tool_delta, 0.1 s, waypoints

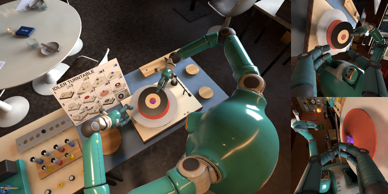R 37 878 538, -47 30 -83, 16 95 26, 0, tips 0 -8 144, 12 5 145, -12 6 144. L -116 781 355, 52 64 56, 43 -77 48, 44, tips 0 31 145, 12 -30 147, -12 -30 146. Base. Camera 1063, -4 87 49, 100 4 0

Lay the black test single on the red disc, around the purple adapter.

R498515504500501500500t500517490i500488494m500489495 L500500500500500500499t500500500i500500499m500500500
